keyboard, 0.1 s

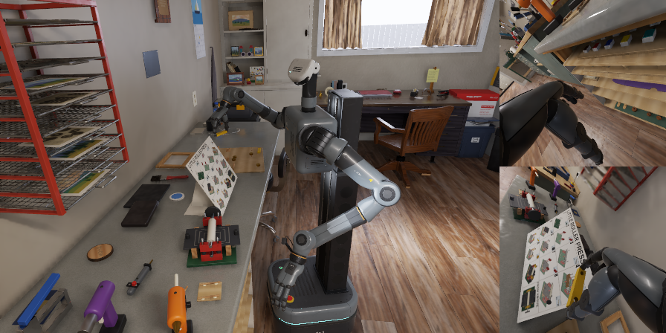R -184 521 1658, -2 100 0, -72 -1 -69, 51, tips 17 0 124, 28 91 126, 6 45 63, -14 43 56. L 100 935 891, 0 100 0, 64 0 77, 96, tips 17 13 122, 29 -106 123, 6 -107 125, -18 -107 121. Base. Camera 1568, -2 41 91, 100 4 0

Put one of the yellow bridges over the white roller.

R> a17 r8 s20 e1 x15
